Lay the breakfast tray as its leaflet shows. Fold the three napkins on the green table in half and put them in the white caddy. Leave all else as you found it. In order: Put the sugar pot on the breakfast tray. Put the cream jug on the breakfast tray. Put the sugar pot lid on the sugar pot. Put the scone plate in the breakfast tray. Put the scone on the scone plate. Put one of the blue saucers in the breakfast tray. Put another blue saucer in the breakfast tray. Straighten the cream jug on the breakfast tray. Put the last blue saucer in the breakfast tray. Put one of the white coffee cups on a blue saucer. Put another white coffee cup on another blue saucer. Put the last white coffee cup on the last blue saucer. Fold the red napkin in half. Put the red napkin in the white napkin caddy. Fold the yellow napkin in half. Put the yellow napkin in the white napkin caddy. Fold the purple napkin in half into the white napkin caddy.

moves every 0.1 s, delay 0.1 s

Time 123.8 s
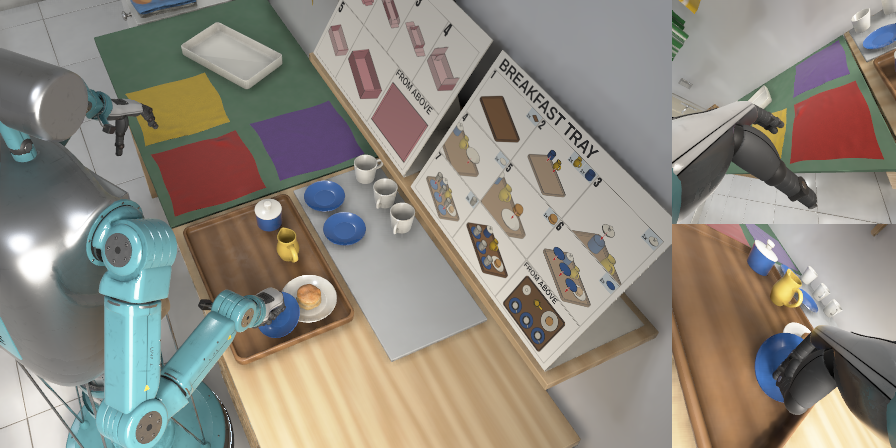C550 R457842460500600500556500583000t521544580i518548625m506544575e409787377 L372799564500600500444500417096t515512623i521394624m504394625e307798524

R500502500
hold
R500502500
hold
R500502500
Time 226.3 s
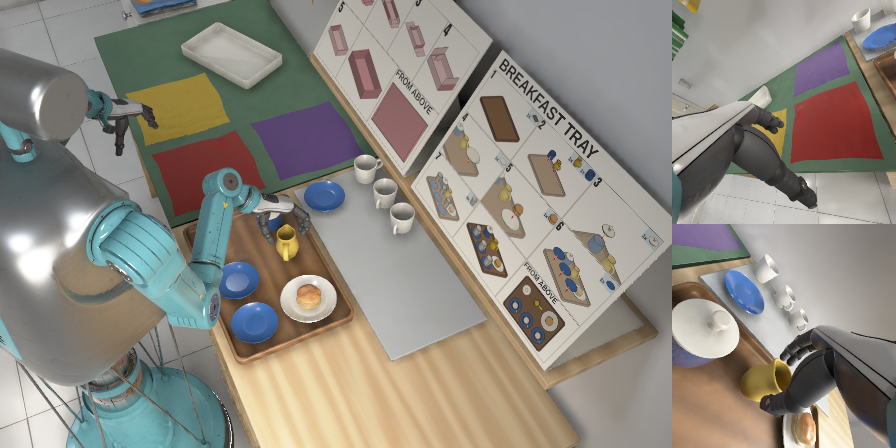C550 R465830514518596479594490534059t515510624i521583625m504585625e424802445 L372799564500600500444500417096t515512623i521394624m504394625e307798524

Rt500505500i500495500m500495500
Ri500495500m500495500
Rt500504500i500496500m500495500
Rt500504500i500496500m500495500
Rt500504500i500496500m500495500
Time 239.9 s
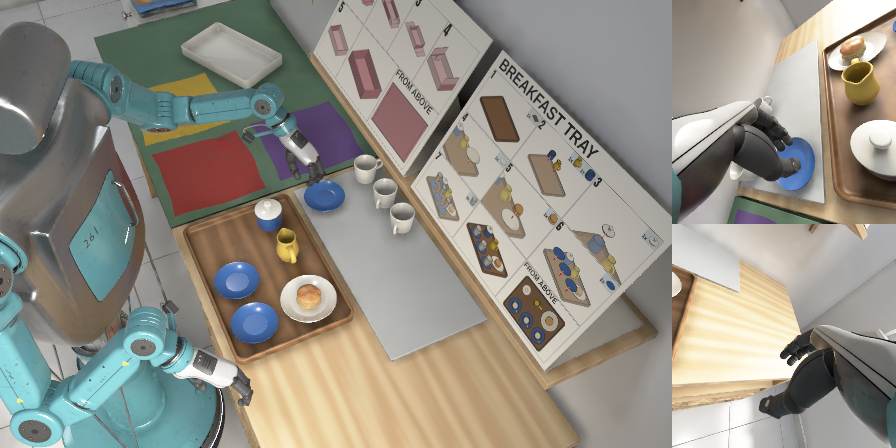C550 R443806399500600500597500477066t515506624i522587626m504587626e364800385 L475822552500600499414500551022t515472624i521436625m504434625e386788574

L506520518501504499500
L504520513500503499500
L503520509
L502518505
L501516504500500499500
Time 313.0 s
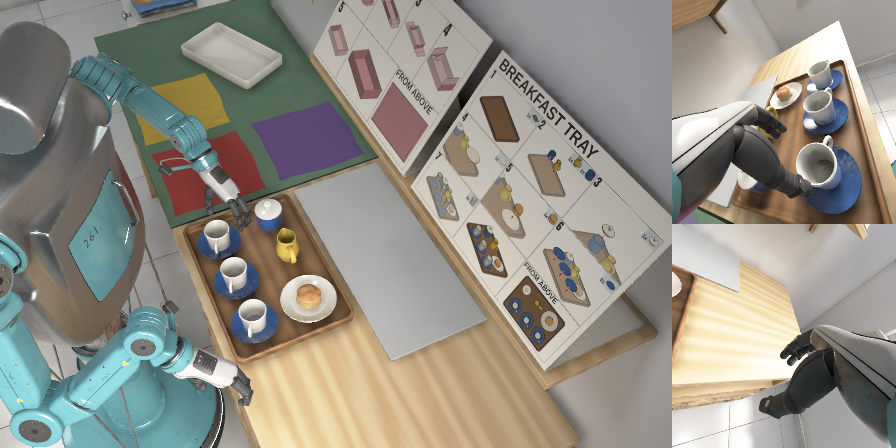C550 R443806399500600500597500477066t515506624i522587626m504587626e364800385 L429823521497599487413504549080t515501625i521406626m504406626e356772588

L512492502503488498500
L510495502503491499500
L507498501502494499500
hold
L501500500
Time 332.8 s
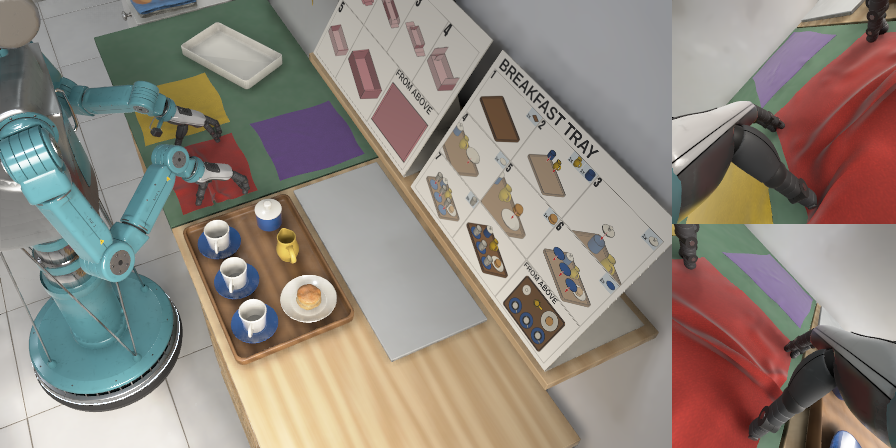C550 R419846560501600501591498542096t515484622i521606624m504605625e368814483 L396846608501600501409501458096t515512623i522397625m504391624e305814620

R501502500499500501500 Li499500500m500505501
Lt500495501m500505501
R501503500 L500503500m500505501
Lt500495501m500506501
R501502500m500504500 L500502500
hold
R501502500 Lt500495501m500506501
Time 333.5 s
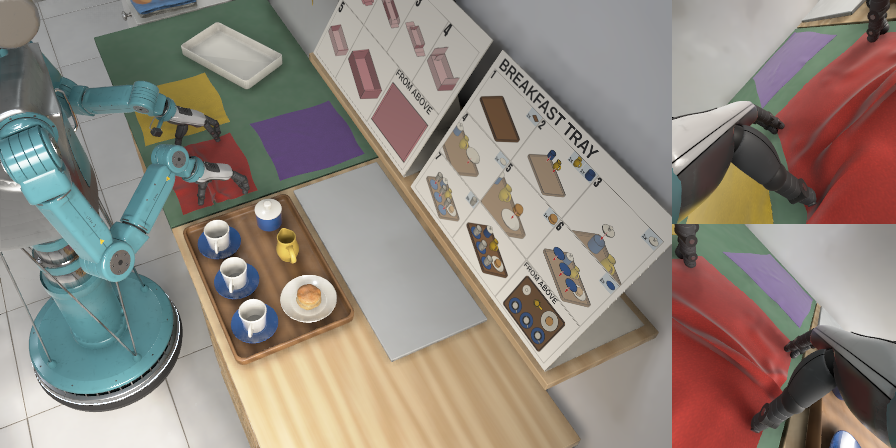C550 R419846560502600501591498542096t515488623i521606624m504605625e368814483 L396846608501600501409501458096t515510623i521397625m504395625e305814620

L500503500m500506502
hold
Rm501504499 Lt500496500
hold
L499503499
hold
Rm500503500
Lt500498501m500505500
hold
hold
Rm500502500 Lt501499500m500503500
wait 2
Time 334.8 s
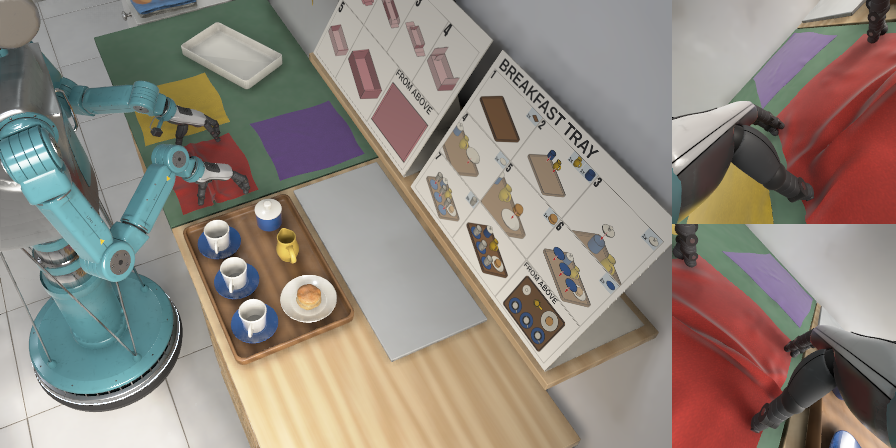C550 R419846559501600500591499541096t515488623i521606624m504607625e368814483 L396846608501600501409502458093t515505624i521397625m504398625e305814620

Rm499501500 Lm500502500
Rt500500499
Rt500501499
Rt500501500 Lm500501501
Rt500500501
Rt500500501
Rt500499500 Lt501500500
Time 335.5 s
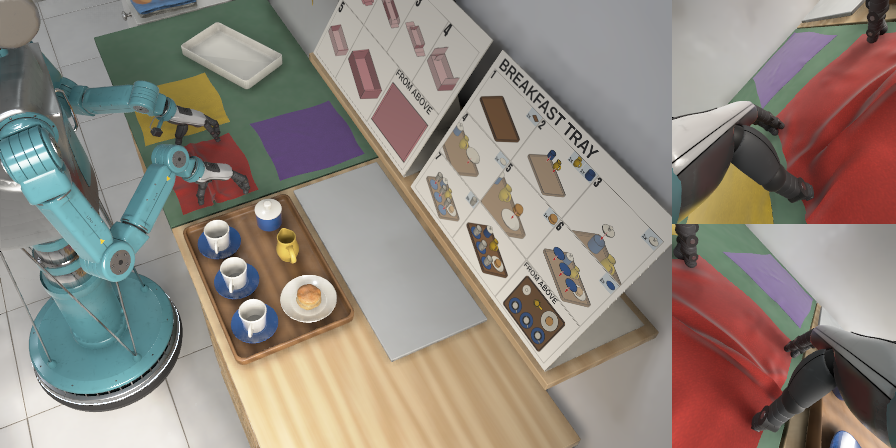C550 R419846560501600501591498542096t515488623i521606624m504607625e368814483 L396846608501600501409502458093t515505624i521397625m504398625e305814620

Rm500501501 Lm501500500
Rt500499500m500500501
hold
Lt502500500
hold
Rm500501500
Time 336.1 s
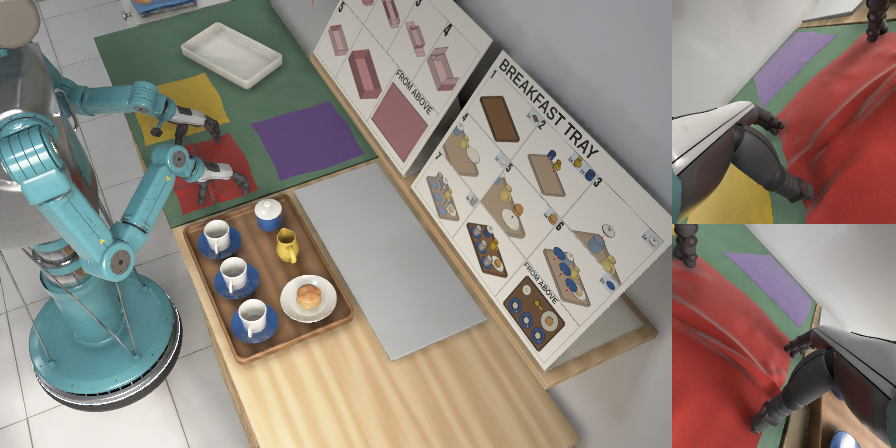C550 R419846560502600501591498542096t515487623i521606624m504607626e368814483 L396846608501600501409502458093t516505623i521397625m504398626e305814620

Lm500500501
hold
Rm500500499 Lm500499500
Lm500499500
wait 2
Lm500498500
Lt500500501
Rt500501500m500500501
hold
L500503500
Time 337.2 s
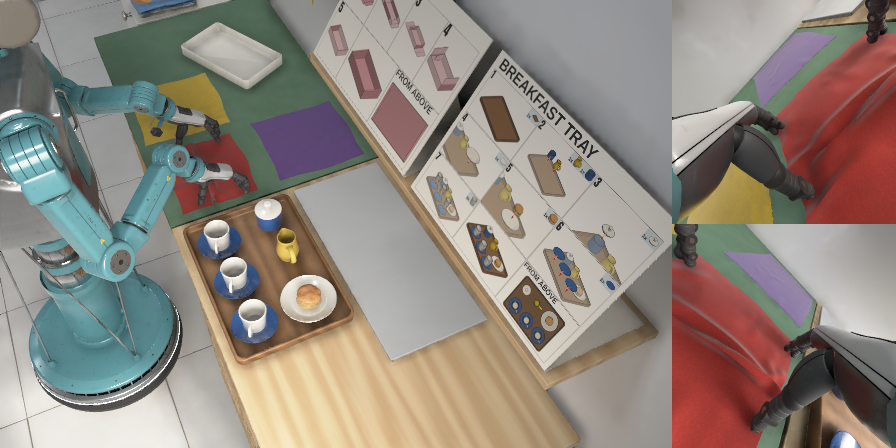C550 R419846560501600500591499542096t515488623i521606624m504607625e368814484 L396846608501600501409501458093t516505624i521397625m504397625e305814620

Lt500500499
hold
Rm500499500 L500502500
R500500500500500500500 L500501500
R501499500 L501499500499501500500m499499500
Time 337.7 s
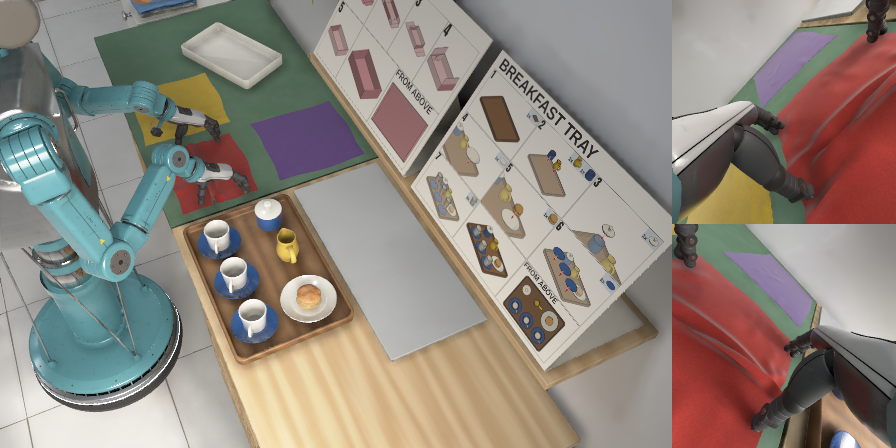C550 R419846560502600501591498542096t515488623i521606624m504607625e368814483 L396846608501600501409501458093t516505623i521397625m504397625e305814620

R501498500
L500499500500500499500t500503501m500499500
Lt499504501m501500500
L500500500500500500500t499504500m501501500
Lm500501500
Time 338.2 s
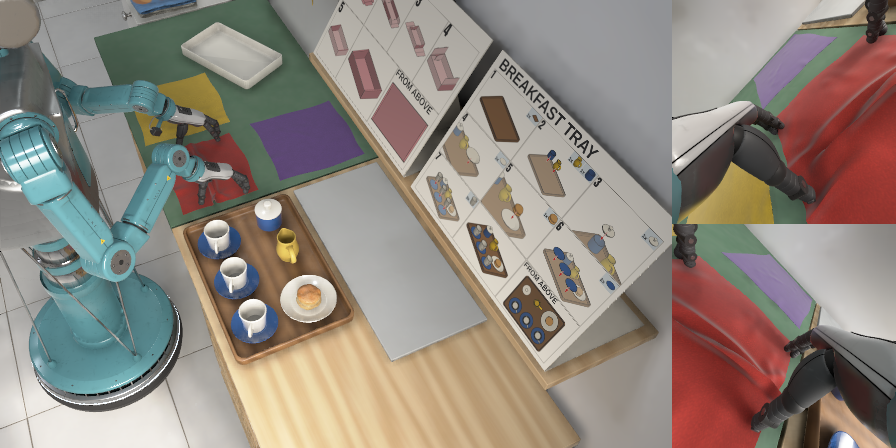C550 R419845559501600500591498542096t515488623i521606624m504606625e368814483 L396845608502600501409502459096t515509624i521397625m504396625e305814620

hold
Rt500499500
hold
Rt500508502i500498501m500498500 Lt500496501i501504501m500502500
R499498501501500499500t500514501i500492501m500492500 L500497499500500499500t500490501i501510501m500508500
R499495502t500512501i500489501m500488500 L501494499501500499500t500487500i500513500m500512500
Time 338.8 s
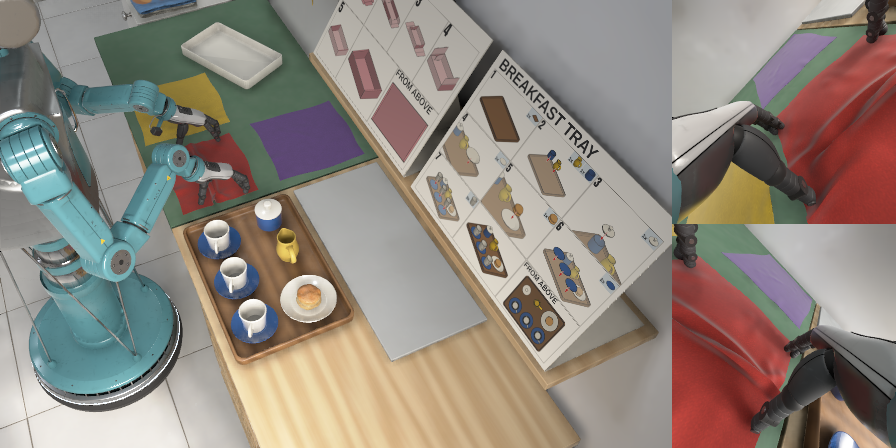C550 R419845560501600501591498542096t515489623i521606624m504606625e368814483 L396845608502600501409502459096t515509624i521397625m504397625e305814620

R500495502501501498500t500511500i500487500m500488500 L502494500501500498500t500489500i500510500m500512500
R502496502501501498500t500512500i500489500m500488500 L503496501501500498500t500491499i500509499m500512500
R503498503501500498500t500512500i500488500m500488500 L504498501501500498500t500489500i500511500m500512500
R504498504501500497500t500511500i500488500m500488500 L505498501501500497500t500488500i500511500m500512500
R505499504501500497500t500499500i500498500m500496500 L506499501501500497500t500496500i500501500m500501500
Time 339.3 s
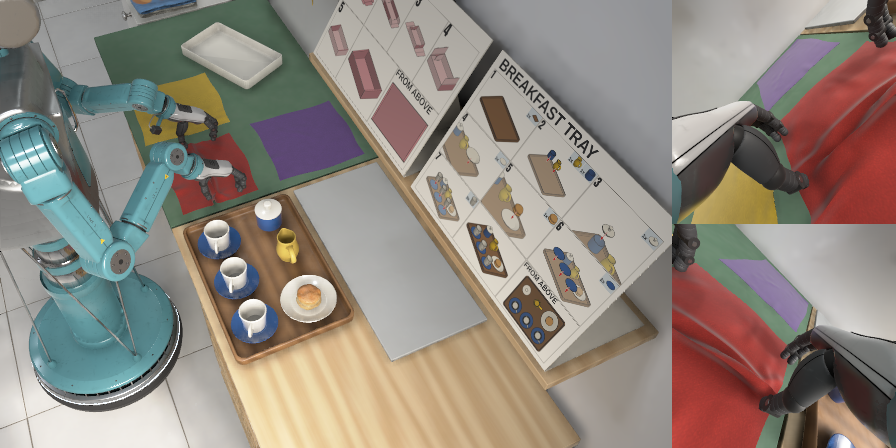C550 R420843561505600502591495541063t516509625i521587625m504587625e368814484 L398843608505600502409505459061t515492624i521416625m504415625e306814620

R505499504501500497500t500504500i500498500m500499500 L505499501502500497500t500501500i500501500m500501500
R505498504502500497500t500499500i500498500m500498500 L506499501502500497500t500497500i500503500m500503500
R504498504502500497500t500503500i500495500m500495500 L506499501501500497500m500503500
R505499503501500497500t500504500i500495500m500495500 L506499501501500497500t500499500i500501500
R505499504501500497500i500498500m500499500 L506498502501500497500t500499500i500502500m500501500
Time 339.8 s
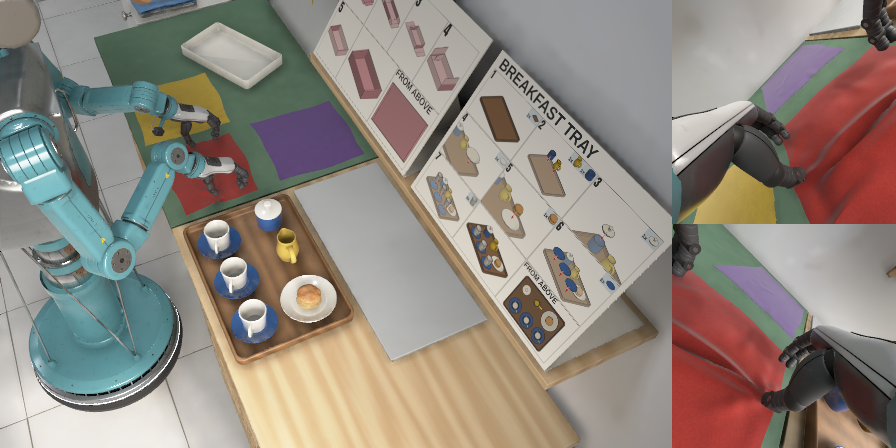C550 R423842563510599505591489541051t516513625i521579625m504580625e368814485 L401842609510599505410511459047t515484625i521422626m504422625e306814620

R505499504501500497500t500510498i500494499m500498499 L506499502501500497500t500493499i500506499m500503499
R505500505501500498500t499500500i500499500m500499500 L507500502501500497500t500499500i500502500m500501500
R506500505501500498500t499499500 L508500501502500498500i500499500m500501500
R507500505501500497500 L509500501502500498500t500502500
R507500505502500497500t500499500i500501500 L509500502501500497500
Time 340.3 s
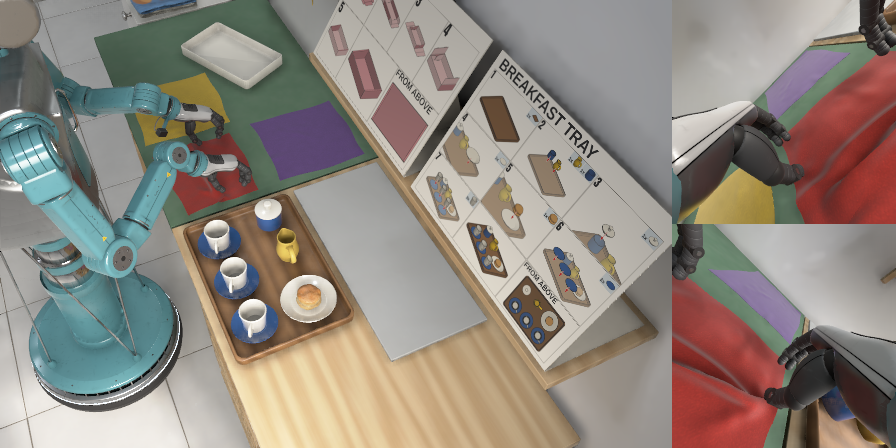C550 R426842565514599507590484540043t515519624i521575625m504577625e369814486 L405842610515599507410516459043t515482624i521425625m504423625e307814619

R507500505502500497500 L508500502501500497500
R507500505501500497500 L508500502501500497500
R507500505501500497500 L508500501501500497500
R507500505501500498500 L507500502501500497500
R506500504501500498500 L507500501
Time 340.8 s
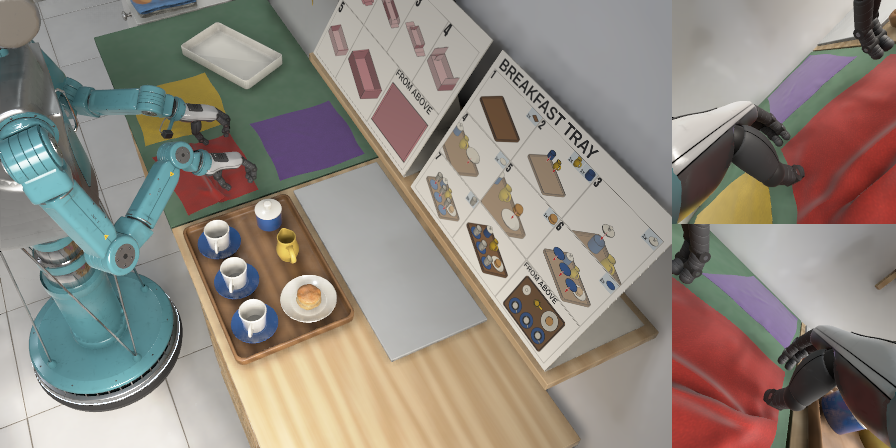C550 R429842568520598509589479540044t515518624i521576625m504577625e369814488 L409842611519598509411521460044t515482624i521424625m504424625e309814619

R504502503501500498500 L505502501501500499500
R503502502 L503502501501500499500
R501502501 L501502501
hold
R500502500 L500501500
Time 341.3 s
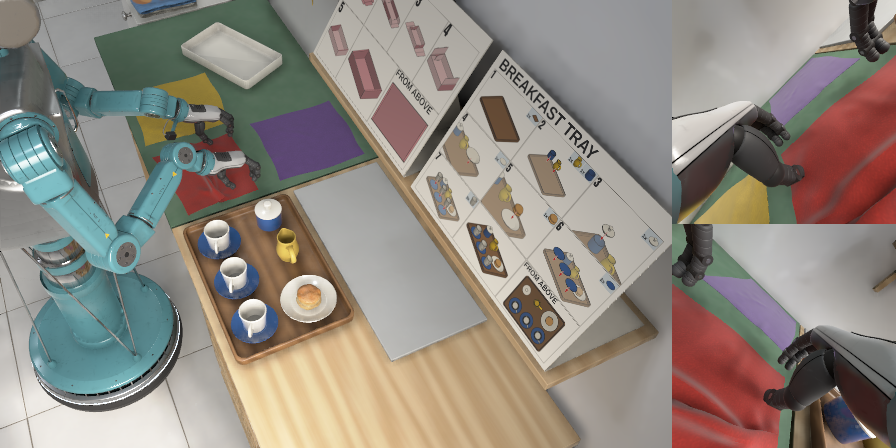C550 R432843570522597510589476540044t515518624i521576625m504577625e370814489 L411842611522597510412524460044t515482624i521424625m504424625e310814619

R500501500
hold
hold
L500501500
R500501500
L501502500
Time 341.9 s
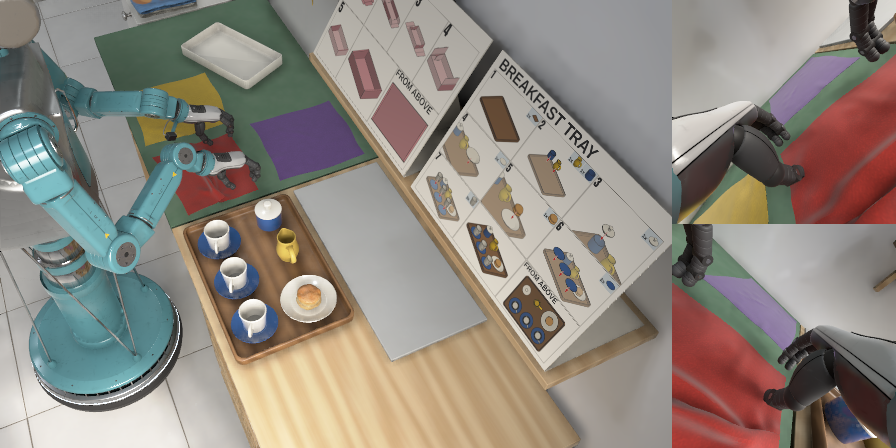C550 R432843570522597510589476540044t515518624i521576625m504577625e370814489 L411843611522597510412524460044t515482624i521424625m504424625e310814619

R500501500 L501502500
R501501500
R501502500 L500501500
L500502501
R500502501 L500503501
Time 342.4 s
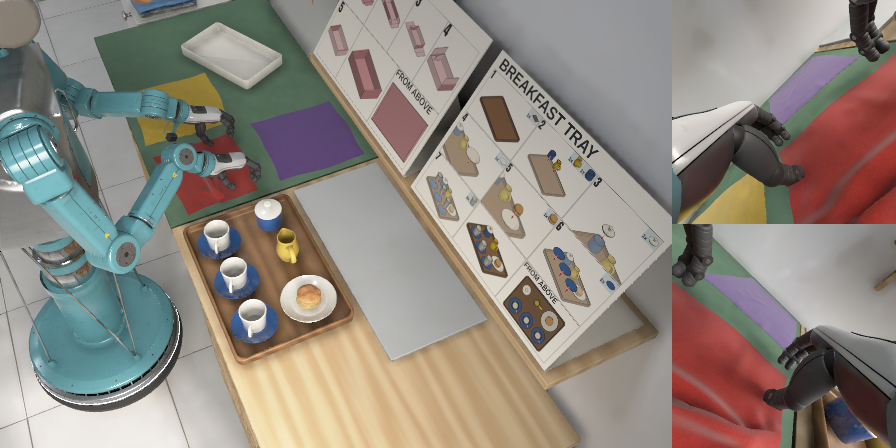C550 R432844570522597510589476540044t515518624i521576625m504577625e370814489 L412844611522597510412524460044t515482624i521424625m504424625e310814618

hold
hold
hold
R502501500 L502502501
R504501502 L504502502
R506501503t501499500 L506501503t500500501
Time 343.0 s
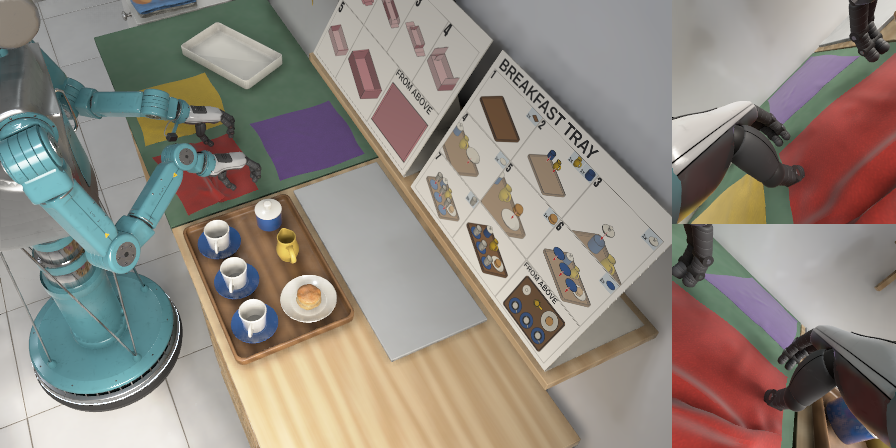C550 R432844570522597510589476540045t514517624i521576625m504577625e370814489 L412844611522597510412524460045t515483624i521424625m504424625e310814618

R507501503 L507501504
R507501502t502501500 L507501504
R506500502 L506501503t500497500
R507500503t501503501 L506501503t500496500
R507500504 L506501503t500496499
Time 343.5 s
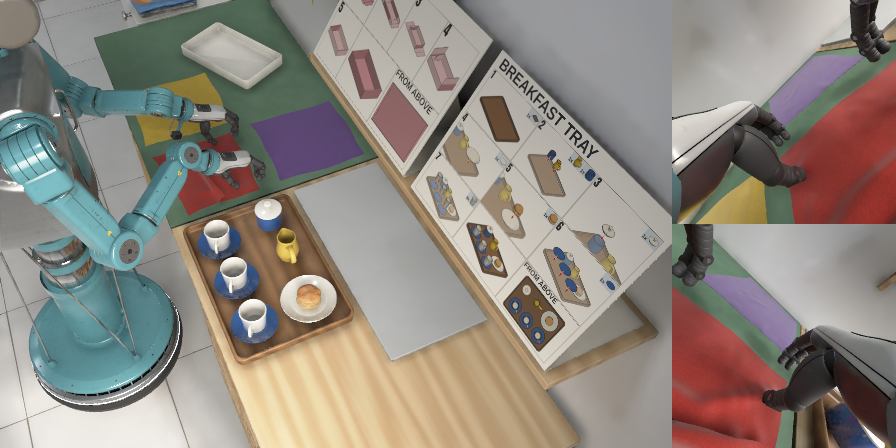C550 R435844571522597510589476540045t516516624i521576625m504577625e372814490 L415843613522597510412524460046t515485625i521424625m504424625e313813619

R506500503t500502500 L506500503t500496499
R506501503 L506500503
R506500503 L506500502t500501500
R506500503t499501500 L506500503
R506500503 L507500503
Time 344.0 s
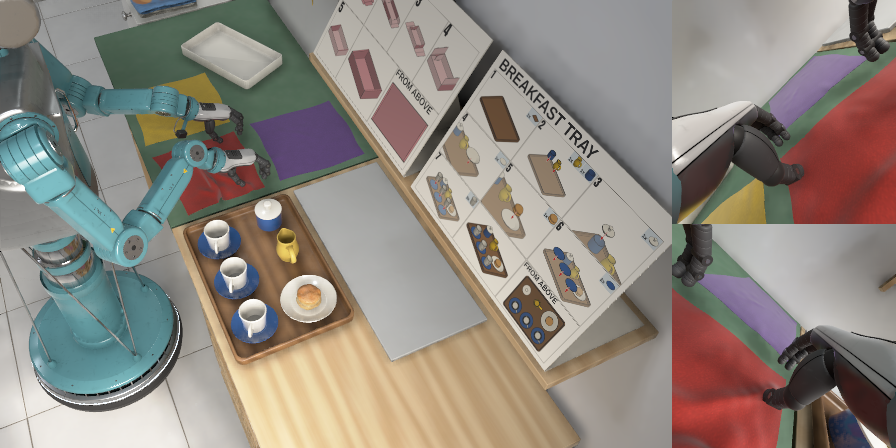C550 R438844573522597510589476540044t516518625i521576625m504577625e374813493 L418844614522597510412524460042t515481624i521424625m504424625e315812619

R506500503t499500500 L507500503
R506500502 L506502503
R506501502 L506502503
R506501502 L505501503
R504501502 L503502502
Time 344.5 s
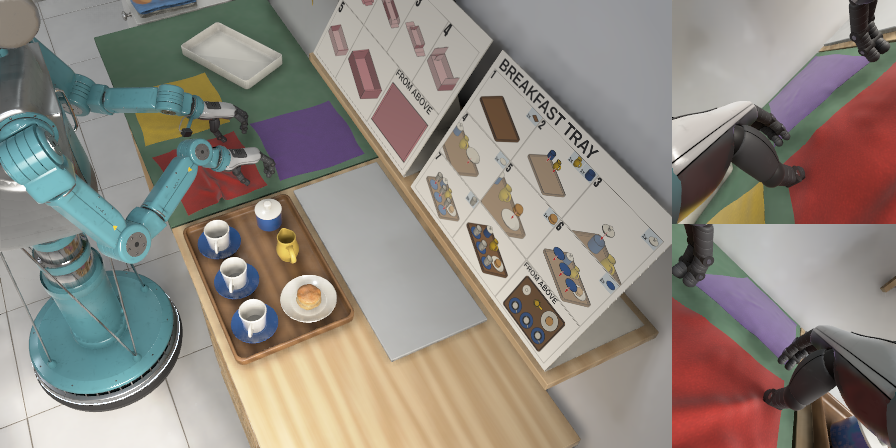C550 R441844574522597510589476540045t515517625i521576625m504577625e375812494 L421844616522597510412524460045t515484624i521424625m504424625e318811619

hold
Lt500498500
hold
Rt501503500i500498500m500498500 Lt500499500i500498500m500498500
R500500500t501504500m500499500 L500501500
Rt501509499i500495500m500498500e506498496 L500500500t500499500e501498506
R500497500499500501500t500502500i500499500 L500498500499500501500t500499500e503496510
R499495499499499502500t500504500i500497500m500498500 L499496500499500502500t500501500e504496510
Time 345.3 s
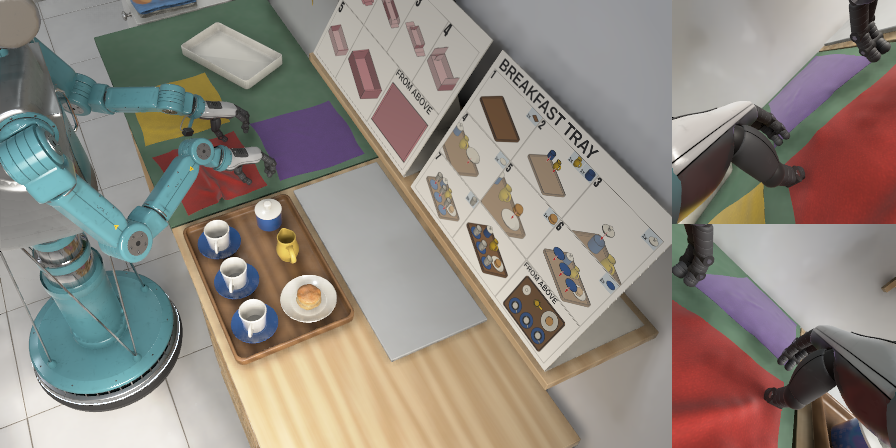C550 R442844574522597510589476540039t515521624i521574625m504575625e377812494 L422844616522597510412524460047t515484624i521422625m504422625e319811620

R495494497499499503500t500498500i500501500 L495495499498499502500e501498506
R491495494498499503500t500498500 L491496497498499503500
R487496491498499504500 L486497495498499504500
R483497489498499505500 L481498494498499504500
R481498487498499505500 L478499493498499504500
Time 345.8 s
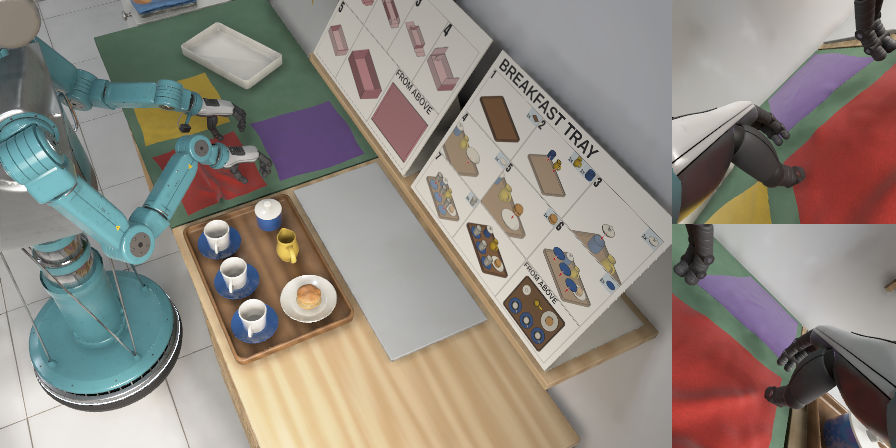C550 R438841572517598508589481542037t515521624i521573625m504573625e378811492 L418842615517598507411518458048t515485624i521422625m504422625e319810623

R480498487497499505500 L478499493498499505500
R481498487497499505500 L479499493498499505500
R482499488498499504500 L479499494498499505500e488505494
R484500489498499504500 L480500494498499504500
R486501490498499504500 L482500494498499504500
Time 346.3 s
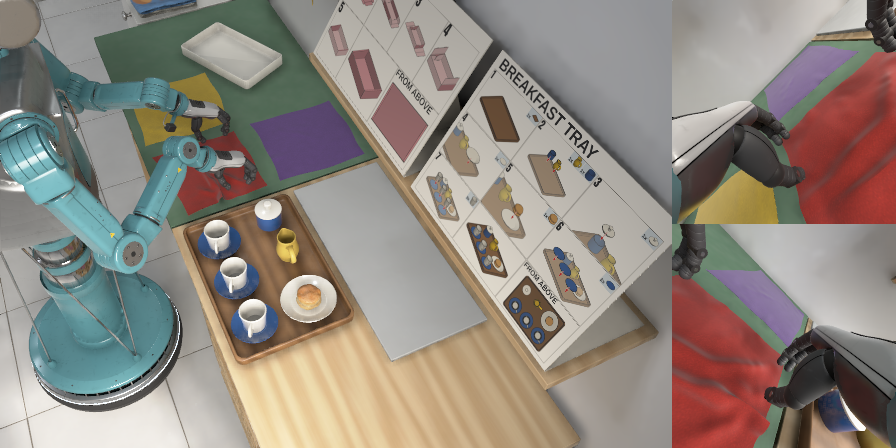C550 R428840565509600504589490544038t515521624i521573625m504573625e374813487 L407841611509599504411510456048t515485624i521422625m504422625e312812622

R488502492498499504500 L485501495499499504500
R490503493498499504500 L487502496499499504500
R492503494498499503500 L488503497499499503500
R494504496499499502500 L489503497499499502500
R496505498 L491504498499499502500
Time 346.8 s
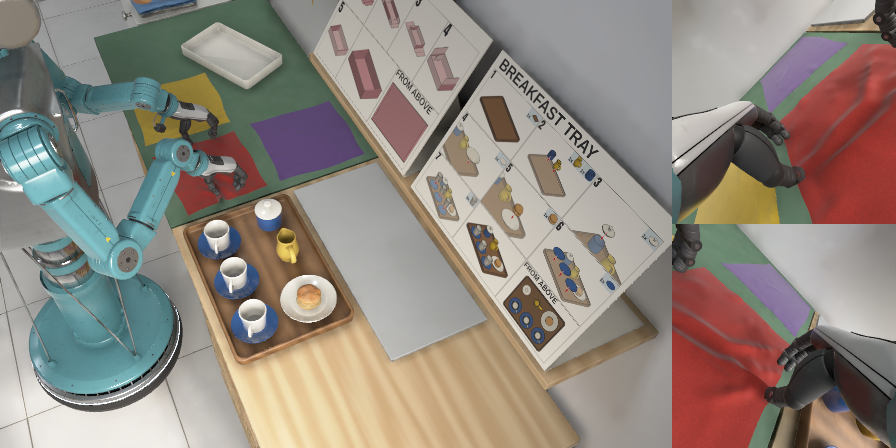C550 R422841561502600501589497546038t515521624i521573625m504573625e372813484 L398842609503600501411504454048t515485624i521422625m504422625e308814620

R498506499 L494504498
R499506499 L497505499499500501500
R499505499 L499505499
R500503500
R500502500 L500502499
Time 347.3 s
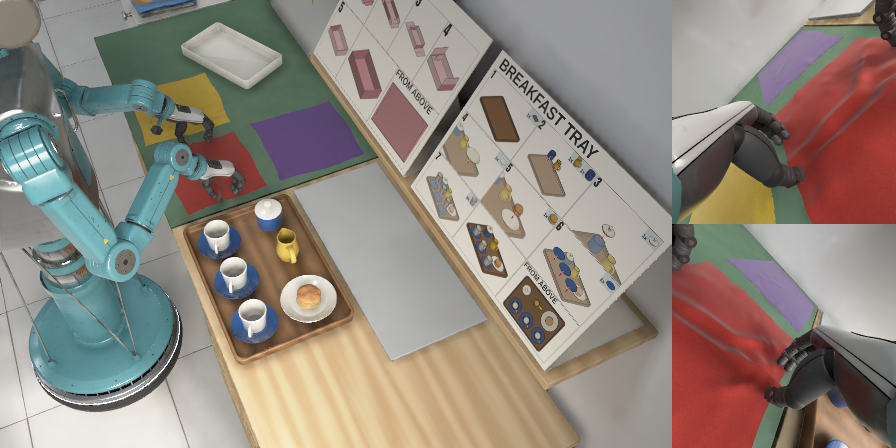C550 R420844560501600501589498546038t515521624i521573625m504573625e371814482 L396844608501600500411501454048t515485624i521422625m504422625e306814619

R500501500
L499501500
hold
hold
hold
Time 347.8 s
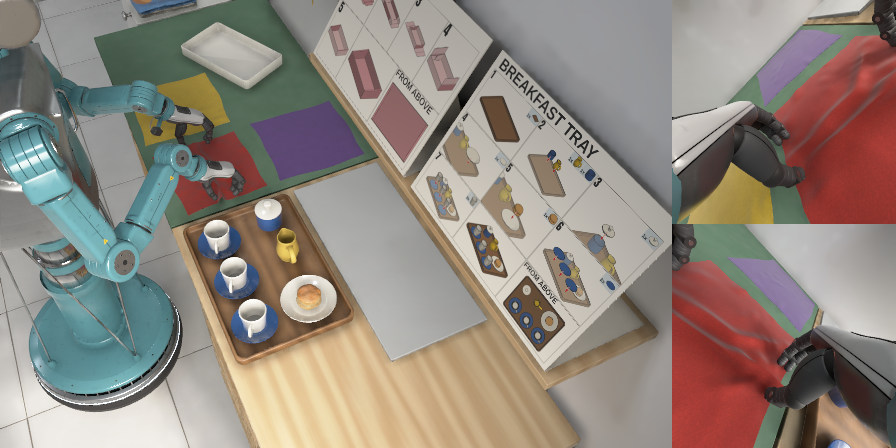C550 R420844560501600501589498546038t515521624i521573625m504573625e371814482 L395844608501600500411501454048t515485624i521422625m504422625e305814619

R500501500 L500501500
R500502500 L500502500
R500503500 L500503500
R500503500 L500503500
R500503500 L500503500
R500503500 L500503500
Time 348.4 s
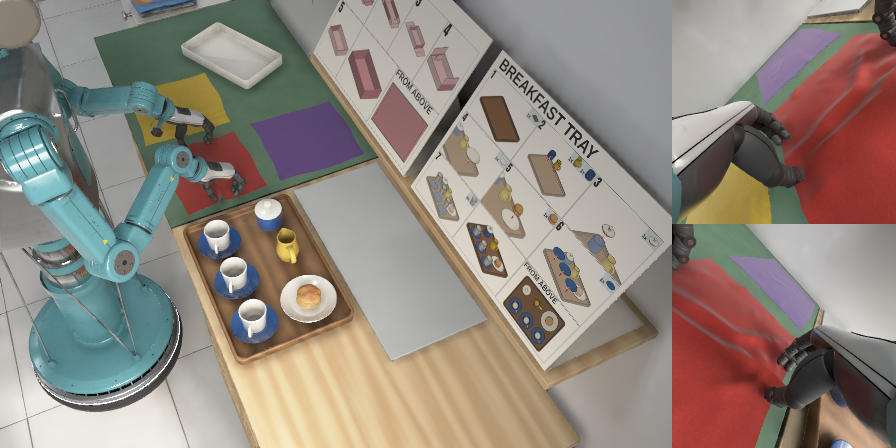C550 R420845560501600501589498546038t515520624i521573625m504573625e370814482 L395845608501600500411501454048t515485624i521422625m504422625e305814619

R500503500499500501500
hold
R500503500500500500500
R500503500 L500503500
hold
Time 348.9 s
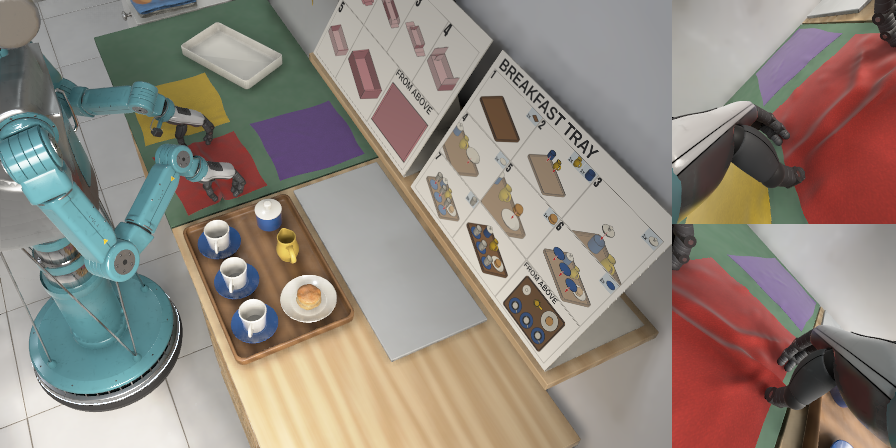C550 R420845560501600500589499546038t515521624i521573625m504573625e371814483 L395846608501600500411501454048t515485624i521422625m504422625e305814619

Lt501500500m500499500
hold
Rt500501500i500498500m500498500 Lt501498500i500502500m500502500
Rt500504500i500495500m500495500 Lt500495500i500505500m500504500
Lm500505500
Rt500505500i500495500m500495500 Li500505500m500505500
Ri500495500m500495500 Li500505500m500504500
Rt500505500i500495500m500495500 Lt501495500i500505500m500504500
